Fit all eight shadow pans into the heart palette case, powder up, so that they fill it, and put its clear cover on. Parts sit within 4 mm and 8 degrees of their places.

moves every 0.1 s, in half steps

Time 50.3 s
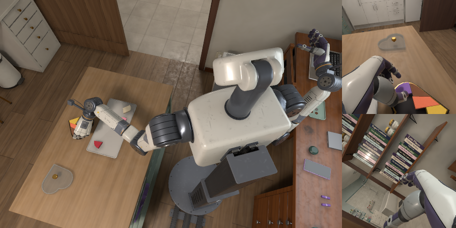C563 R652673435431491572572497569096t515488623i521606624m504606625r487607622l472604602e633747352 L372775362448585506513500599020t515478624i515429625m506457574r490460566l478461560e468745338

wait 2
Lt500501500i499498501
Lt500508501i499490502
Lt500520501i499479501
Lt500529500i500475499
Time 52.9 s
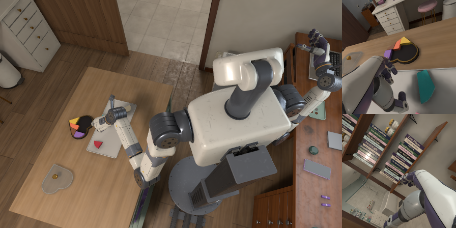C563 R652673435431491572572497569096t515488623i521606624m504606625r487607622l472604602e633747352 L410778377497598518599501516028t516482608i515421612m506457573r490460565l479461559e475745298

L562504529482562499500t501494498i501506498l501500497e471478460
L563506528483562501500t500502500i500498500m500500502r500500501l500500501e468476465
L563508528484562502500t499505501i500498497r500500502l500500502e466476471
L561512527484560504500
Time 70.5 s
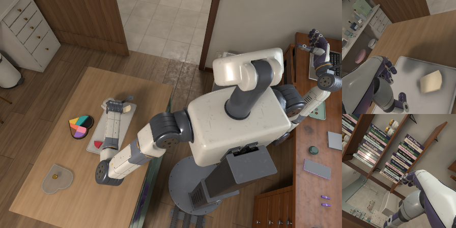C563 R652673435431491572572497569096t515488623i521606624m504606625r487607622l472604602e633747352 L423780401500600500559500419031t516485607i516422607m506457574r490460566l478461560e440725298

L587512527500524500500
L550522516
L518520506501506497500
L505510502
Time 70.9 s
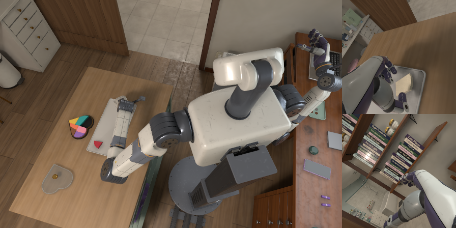C563 R652673435431491572572497569096t515488623i521606624m504606625r487607622l472604602e633747352 L436783405500600500549500413031t516485607i516422607m506457574r490460566l478461560e443729300

hold
hold
hold
L499508498
L498518496t500496499i500505500
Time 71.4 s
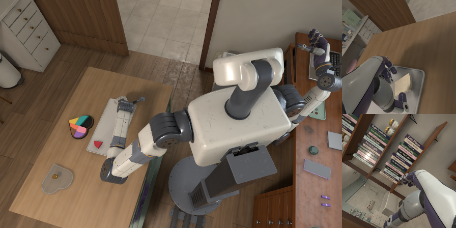C563 R652673435431491572572497569096t515488623i521606624m504606625r487607622l472604602e633747352 L435784405500600500549500413031t516485607i516422607m506457574r490460566l478461560e443729300

L499522498t500495499
L500516500
L500508500i500501500
Lt500497499i500503499m500500498r500500498l501500498
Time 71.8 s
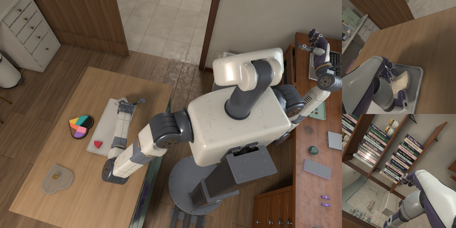C563 R652673435431491572572497569096t515488623i521606624m504606625r487607622l472604602e633747352 L435787405500600500549500413023t516480606i516426607m506457574r490460566l478461560e444730300

Lt500501500i500501500m500500501r500501500l501500500
Lt500499500i500503500m500500499r500500499l500500499
Lt501498501i501504501m500500501r500500501l500500501
Lt501497500
Lt501496500i501505500
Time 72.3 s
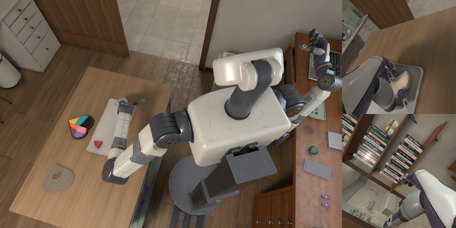C563 R652673435431491572572497569096t515488623i521606624m504606625r487607622l472604602e633747352 L435787404500600500549500413019t517478607i517431608m506457574r490460566l479461559e444730300

Li499501500
Lt500499499i500502499
Lt500496498i501505498m500500497r500500498l500500498
Lr500500497
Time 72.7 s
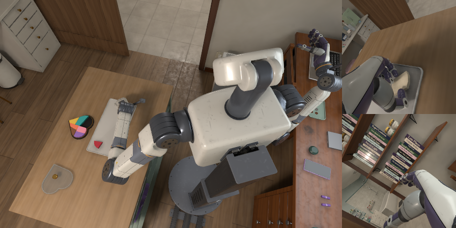C563 R652673435431491572572497569096t515488623i521606624m504606625r487607622l472604602e633747352 L435787404500600500549500413018t517477607i517431608m506457574r490460566l479461560e444730300

Lt500494498i501507497m500500497l501500497
Lt500494498m500500497r500500497
Lm500500497r500500497l501499498
Lm500500497l501500498
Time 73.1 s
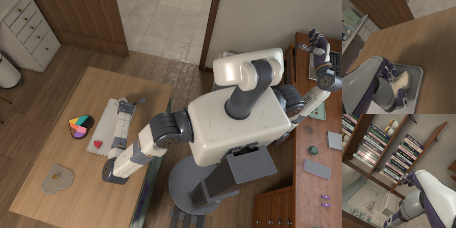C563 R652673435431491572572497569096t515488623i521606624m504606625r487607622l472604602e633747352 L435787404500600500549500413018t517477607i517431608m506457569r490460562l479461556e444730300

Lm500500497r500500497l500500498
hold
L498490501m500500497r500499497l500500498
L498468501
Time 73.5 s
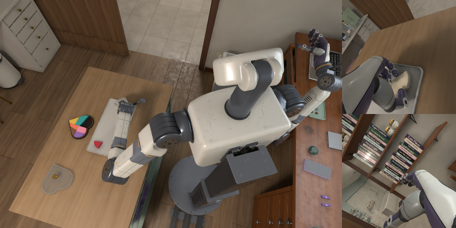C563 R652673435431491572572497569096t515488623i521606624m504606625r487607622l472604602e633747352 L435787404500600500549500413018t517477607i517431608m506457566r490460559l479460554e444729300

L476454490498508501500m500499498l500499498
L443456472498522501500
L411470459500534500500m500499498r499499499
L398486451499540498500
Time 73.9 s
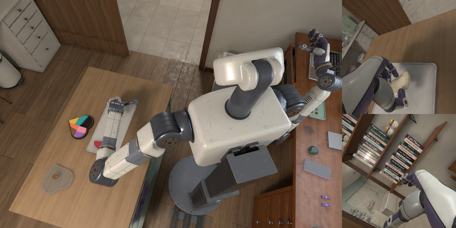C563 R652673435431491572572497569096t515488623i521606624m504606625r487607622l472604602e633747352 L426779400500600499537500407018t517477607i517431608m506455563r490459557l479460552e433716295

L398494453499540498500l500499499e421360492
L410496459502534499500r500499499e437376509
L418498465502530499500e461414510
L422500463500528500500e483458505
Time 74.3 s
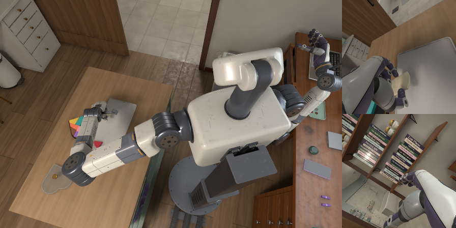C563 R652673435431491572572497569096t515488623i521606624m504606625r487607622l472604602e633747352 L406778391500600500512500401018t517477607i517431608m506455562r490458556l478459551e421692295

L423498465500528500500e504508498
L420498464500530500500e520550496
L411502459500534500500e522566511
L405506455500538500500e512556534
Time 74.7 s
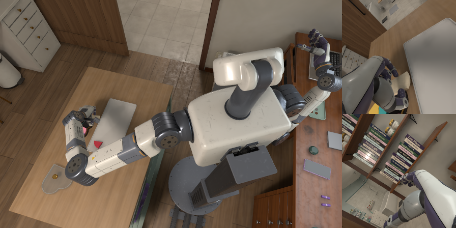C563 R652673435431491572572497569096t515488623i521606624m504606625r487607622l472604602e633747352 L389778384500600499491499400018t517477607i517431608m506455562r490458556l478459551e423699296

L425514466500532500500
L457526481500520500500
L484526492
L494516496
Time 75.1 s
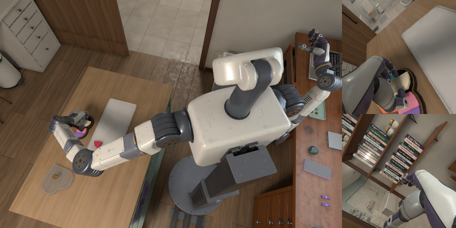C563 R652673435431491572572497569096t515488623i521606624m504606625r487607622l472604602e633747352 L379781379501600500476500403018t517477607i517432608m506455562r490458556l478459551e424706303

L499506498
hold
hold
hold
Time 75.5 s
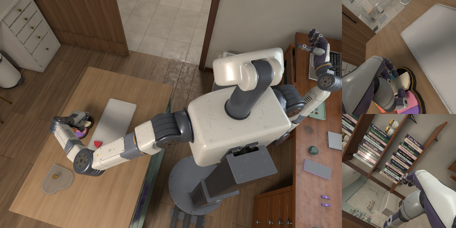C563 R652673435431491572572497569096t515488623i521606624m504606625r487607622l472604602e633747352 L379783379500600500476500403018t517477607i517432608m506455562r490458556l478459551e424706304

L498500501498502496500
L498500501498502490500
L496500502497502482500
L496502502495504476500
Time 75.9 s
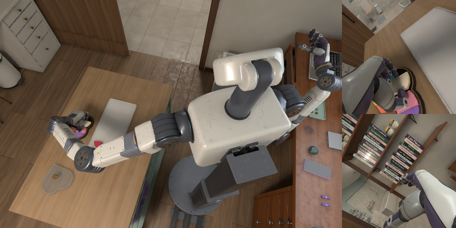C563 R652673435431491572572497569096t515488623i521606624m504606625r487607622l472604602e633747352 L378783379505600499475500403018t517477607i517432608m506455562r490458556l478459551e424708308

L496502502493504479500
L499500503496502486500
hold
L502500499499500498500
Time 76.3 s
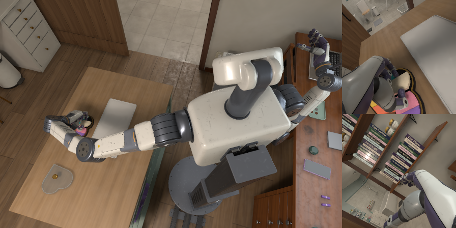C563 R652673436431491572572497569096t515488623i521606624m504606625r487607622l472604602e633747352 L378783379517598496473501404018t517477607i517431608m506455562r490458556l478459551e423709317

hold
Lt499494497r500499500
hold
L499500498506500498500
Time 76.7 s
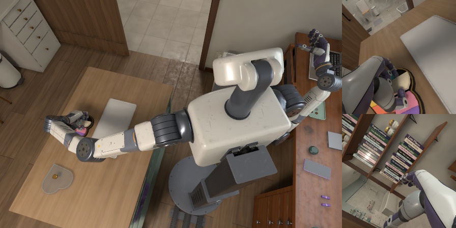C563 R652673435431491572572497569096t515488623i521606624m504606625r487607622l472604602e633747352 L378783379517598495473500404018t517477607i517431608m506455562r490457556l478459551e423709317

L498500494516500496500
L498502494517502495500
L498504496
L498506501
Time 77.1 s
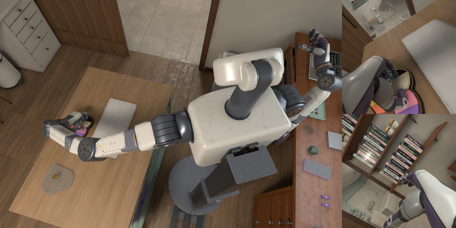C563 R652673435431491572572497569096t515488623i521606624m504606625r487607622l472604602e633747352 L378783378520598504472510404018t517477607i517431608m506455562r490457556l478459551e424710318

hold
L500502500496500502500
L500504500487500505500
L501506502485498506500
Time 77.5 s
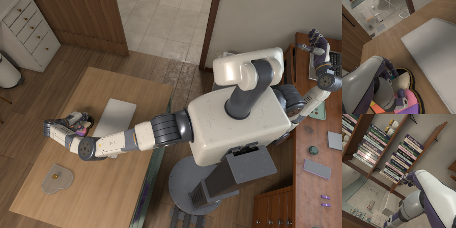C563 R652673435431491572572497569096t515488623i521606624m504606625r487607622l472604602e633747352 L378784378520598502472508404018t517477607i517431608m506455562r490457556l478459551e424710319

L499504503489498505500
L498504501
L498506501498500501500
hold
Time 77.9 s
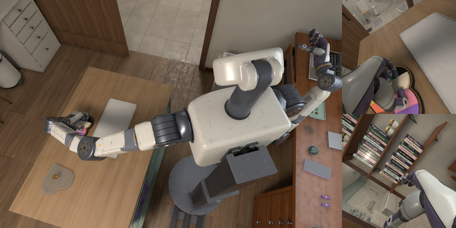C563 R652673435431491572572497569096t515488623i521606624m504606625r487607622l472604602e633747352 L378785378517598496473500404018t517477607i517431608m506455562r490457556l478459551e424710319

L500504500
Lt500497499i501504499
Lt501500500i500501500
Lt500502500i500498500
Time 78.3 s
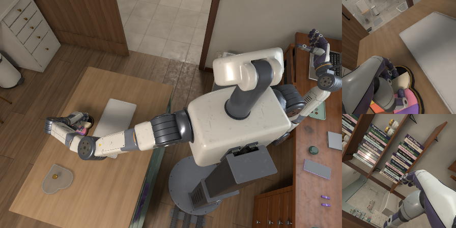C563 R652673435431491572572497569096t515488623i521606624m504606625r487607622l472604602e633747352 L378786378517598495473500404018t517477607i517431608m506455562r490457556l478459551e424710319

Lt499505501i499495500
Lt499504500m500500501r500500501l500500501
Lm500501506r500502503l500500503
Lt500500499m500500507r500503504l500501503
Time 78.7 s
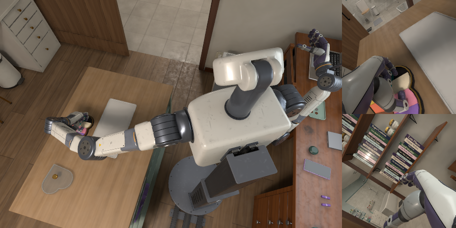C563 R652673435431491572572497569096t515488623i521606624m504606625r487607622l472604602e633747352 L378786378517598496473500404025t516481607i516426608m506456564r490458557l478459552e424710319

Lm500500506r500501505l501502505
Lm500500506r500501504l500501503
Lm500501505l500500503
Lr500500502l500500502
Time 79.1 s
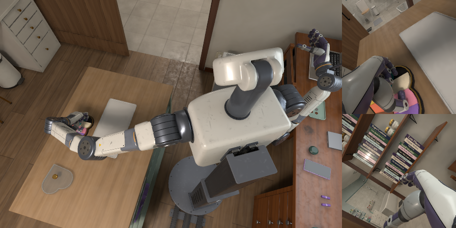C563 R652673435431491572572497569096t515488623i521606624m504606625r487607622l472604602e633747352 L378786378517598496473500404024t516481607i516426608m506456573r490460563l478460557e424710319

Lr500500502
Lr500500502
L500498500r500500502l501500501
L503482497
L508468488
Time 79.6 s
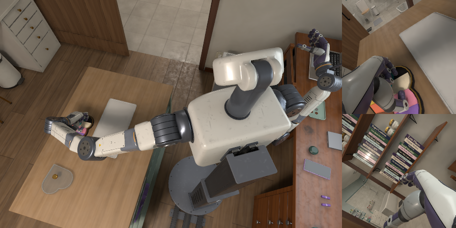C563 R652673435431491572572497569096t515488623i521606624m504606625r487607622l472604602e633747352 L378785378517598495473500404024t516481607i516426608m506457574r490460565l479460559e424709318

L522470469500502504500l500501501
L537482452501504508500
L548490443504504509500t499504501i499495500
L553494439504504509500e528484395
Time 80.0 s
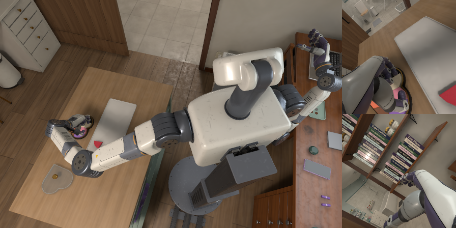C563 R652673435431491572572497569096t515488623i521606624m504606625r487607622l472604602e633747352 L383780372513599495471499404024t516481607i516426608m506457574r490460566l479461560e424704299

L556500431504506509500e546510401
L557502424505506511500t500501500i500499500e561518401
L562504416503506512500e567510401
L554508426502504510500e558502422
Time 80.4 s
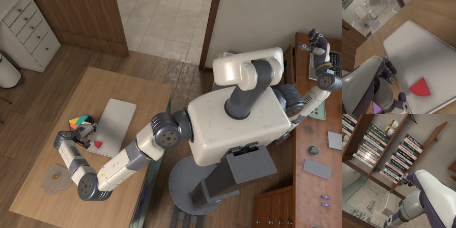C563 R652673435431491572572497569096t515488623i521606624m504606625r487607622l472604602e633747352 L396780355503600499467500405030t516485607i516421608m506457574r490460566l479461560e435705279

L535520453502504506500e538506456
L514522481502502504500
hold
hold
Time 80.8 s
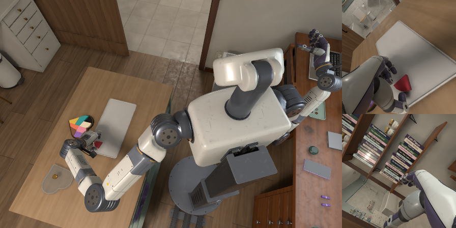C563 R652673435431491572572497569096t515488623i521606624m504606625r487607622l472604602e633747352 L400783349500600500466500406030t516485607i516421608m506457574r490460566l479461560e441706272

hold
hold
L501510497
L501520497t501497499i501505499
